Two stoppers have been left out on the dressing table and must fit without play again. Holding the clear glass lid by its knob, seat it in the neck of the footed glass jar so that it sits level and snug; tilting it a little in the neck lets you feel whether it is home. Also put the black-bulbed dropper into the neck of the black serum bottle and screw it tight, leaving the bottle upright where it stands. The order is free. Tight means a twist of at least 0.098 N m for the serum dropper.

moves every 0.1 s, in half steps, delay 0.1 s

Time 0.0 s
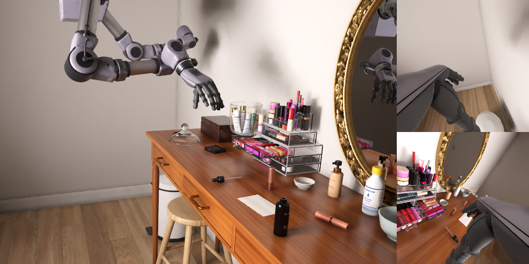C514 R507554560521598500570486430096t515488623i526605624m505606625r484606622l460602603e405522545 L473538786517598510563497423096t515512623i526395624m505394625r484394622l460398603e416514718

hold
B500497500
B498491500
B497482500
B495472500
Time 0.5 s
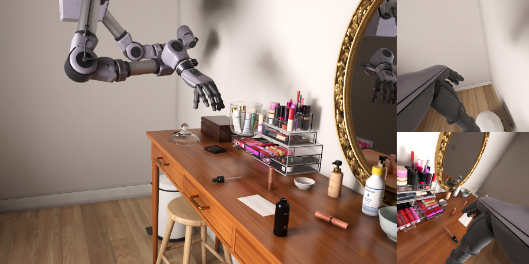C514 R508554558521598500570486430096t515488623i526605624m505606625r484606622l460602603e405522543 L474537784517598510563497423096t515512623i526395624m505394625r484394622l460398603e416514717

B494463500
B493456500
B492448500
B490443500
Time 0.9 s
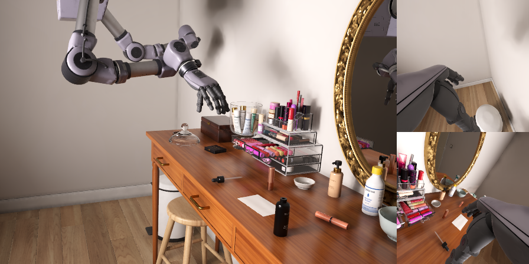C514 R511554541521598500570485430096t515488623i526605624m505606625r484606622l460602603e408522529 L477538767517598510563496423096t515512623i526395624m505394625r484394622l460398603e420514702

B489437500
B489433499
B489431499
B488432500
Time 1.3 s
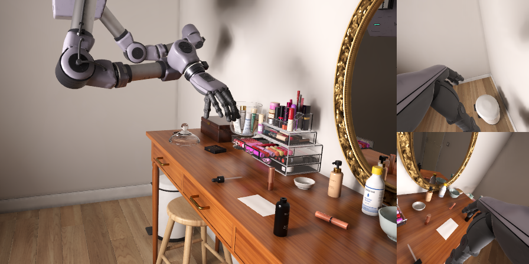C514 R517554513521598500569485430096t515488623i526605624m505606625r484606622l460602603e414522502 L483538740517598510563496423096t515512623i526395624m505394625r484394622l460398603e425514676

B488433500
B489433500
B490436500
B490440500
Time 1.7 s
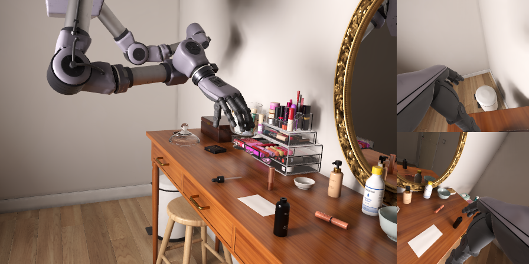C514 R523554484521598500570485430096t515488623i526605624m505606625r484606622l460602603e420522473 L490538711517598510563496423096t515512623i526395624m505394625r484394622l460398603e432514646

B491445500
B492450500
B493458500
B494466500
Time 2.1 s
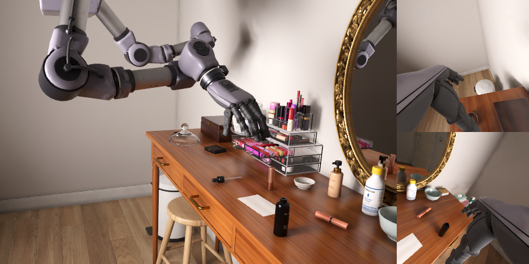C514 R528554462521598500570485430096t515488623i526605624m505606625r484606622l460602603e425522449 L495538688517598510563496423096t515512623i526395624m505394625r484394622l460398603e437514622

B495475499
B497484499
hold
hold
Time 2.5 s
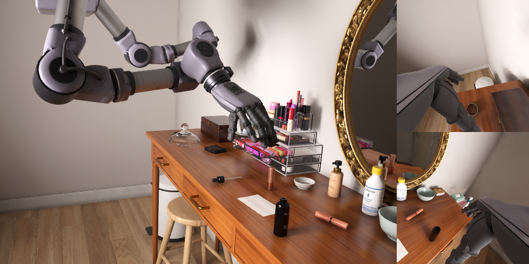C514 R530554452521598500569486430096t515488623i526605624m505606625r484606622l460602603e427522437 L497538678517598510563497422096t515512623i526395624m505394625r484394622l460398603e439514611

hold
hold
hold
hold
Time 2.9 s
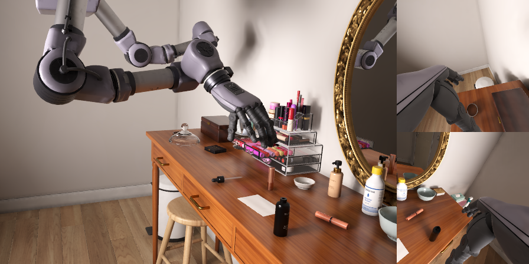C514 R530554452521598500569485429096t515488623i526605624m505606625r484606622l460602603e428522437 L497538679517598510563497422096t515512623i526395624m505394625r484394622l460398603e439514611

hold
Lr500501500
Lr502518501l501505503
Lr504548490l507532506
Lr505561461l512559488
Lr503541450l510554461
Lr501515463l505527453
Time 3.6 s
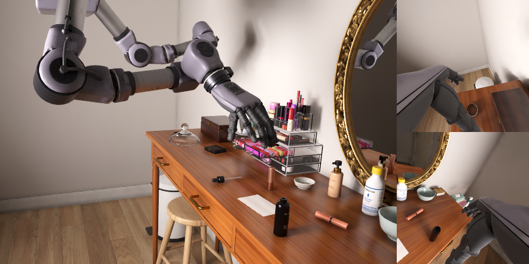C514 R530554452521598500569485429096t515488623i526605624m505606625r484606622l460602603e428522437 L497538678517598510563497422096t515512623i526395624m505394625r488445608l468436608e439514611

Lr500502482
Lr500500492l500500491
L498502500t500499500i500501500m500501500l500500497
L488518489501510494500t500496501i500504501m500505500
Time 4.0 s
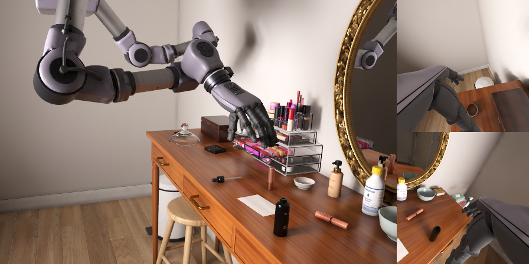C514 R530554452521598500569485430096t515488623i526605624m505606625r484606622l460602603e428522437 L497538678517598510563497422096t515512623i526395624m505394625r489460568l473463561e439514611

L474540478505522487500t500493501i499507501m500508500
L459562466506534481500t500490501i499509501m500510500
L450574460508544475500t500489500i499510500m500510500
L445580454510548474500t500489500i499510500m500511500
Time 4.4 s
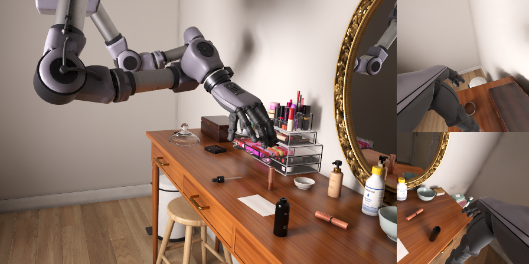C514 R530554452521598500569486429096t515488623i526605624m505606625r484606622l460602603e428522437 L492545674527596509550494414087t515504624i525403626m505402625r489460566l473463560e426523606

L443584452511548472500t500490500i499510500m500511500
L443588452511550470500i499509500m500506500
L447588455509550471500t500494500i500503500m500505500
L463592456508546473500t499500500i500499500m500501500
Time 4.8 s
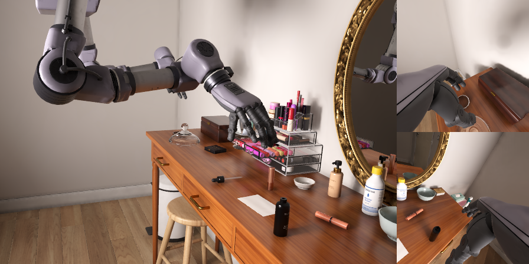C514 R530554452521598500569486430096t515488623i526605624m505606625r484606622l460602603e428522437 L481563664548588503515495401062t515492624i524416626m505415625r489460566l473463560e392532597

L480598461507538477500t500493500i500502500m500504500r500500499l500500499
L507586471504524484500t500499500i500500499m500501500r500501500l500499500
L526572484502512492500t500499500m500501500
L532550493t500501500i500501500
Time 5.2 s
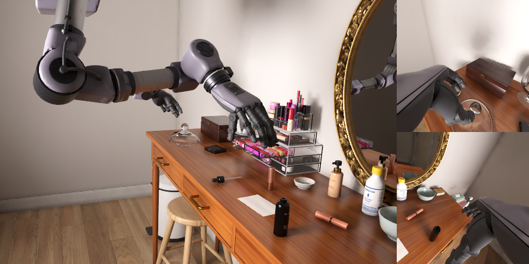C514 R530554452521598500569486430096t515488623i526605624m505606625r484606622l460602603e428522437 L477582655560580492487500401054t515487624i524418625m505418625r489460566l473463559e376532593

L528540494m500501500
L521532497
L521528497
L515518499
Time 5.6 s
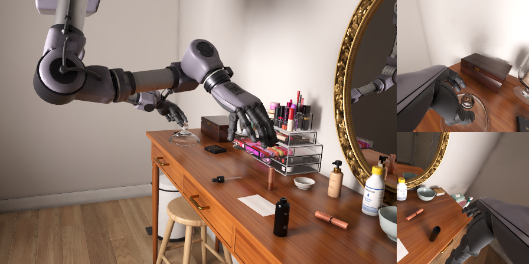C514 R530554452521598500569485429096t515488623i526605624m505606625r484606622l460602603e428522437 L483591654561579492486500401055t515488624i524418625m505419625r489460566l473462560e384533592

hold
hold
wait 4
L500500498t500497500i500503500m500503500
Lt500494500i499507500m500507500
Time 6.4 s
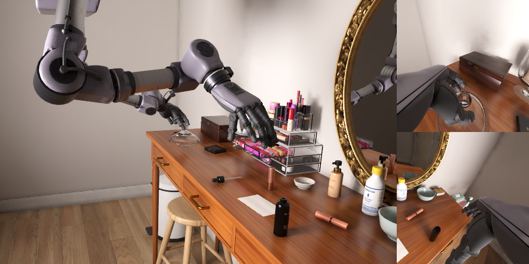C514 R530554452521598500569485430096t515488623i526605624m505606625r484606622l460602603e428522437 L485593654561579492486500401054t515488624i524419625m505419625r489460566l473462560e387533592

L500502498t500491500i499509500m500510500
L500502498t500489500i499510500m500510500
Lt500489500i499510500m500510500
Lt500490500i499506500m500505500
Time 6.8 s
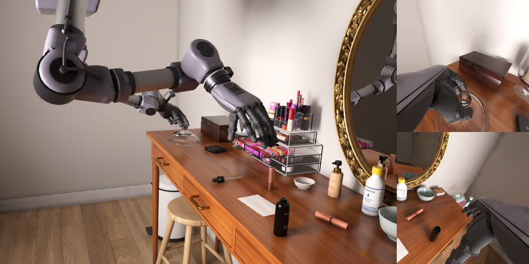C514 R530554452521598500569485430096t515488623i526605624m505606625r484606622l460602603e428522437 L485594653561579492486500401035t515479625i523428626m505429625r489460566l473462560e387533591

Lt500502500i499506500m500500499
Lt501489497i500506498m500506497r500499499l500500499
Lt502477492i499511496m500512495r500500497l500500497
Lt502475492m500512496
Lt502478493r500500497l500500498
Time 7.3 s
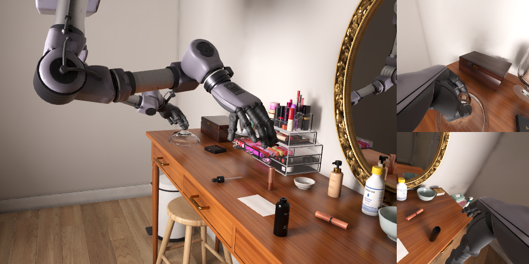C514 R530554452521598500569485430096t515488623i526605624m505606625r484606622l460602603e428522437 L485594653561579492486500401027t515475624i522434625m505432625r489460565l473462558e387533591

Lt502479494r500500497l500500498
Lr500500497l500500498
L500496500r500500497l500500498
L502482499
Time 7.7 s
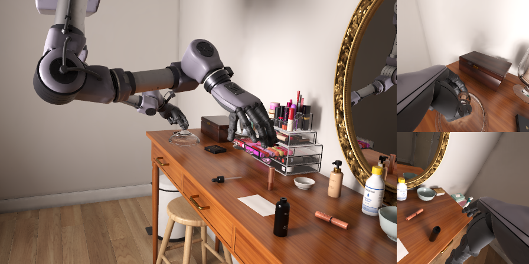C514 R530554452521598500569485430096t515488623i526605624m505606625r484606622l460602603e428522437 L485594653561579492486500401026t515474624i522434625m505432625r489460561l473462555e387533591

L504462499t503477493i499511497r500499497l500499498
L506440499t503474491i499512496m500514495l500499498
L506420499t504472490i499514496m500515495r500499498l500499498
L513408499t504470489i499515495m500516494r500499499l500499498
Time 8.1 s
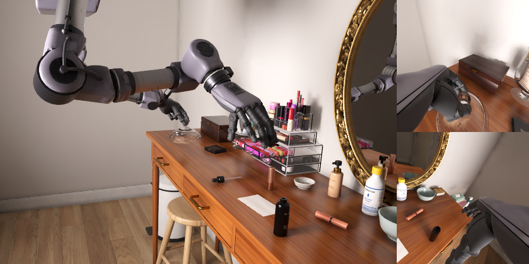C514 R530554452521598500569485430096t515488623i526605624m505606625r484606622l460602603e428522437 L486586653561579492486500401026t514474624i522434625m505432625r488459557l473461553e385533590

L521400499r500499499
L530400497r500498499l500499499
L538406495
L549410493
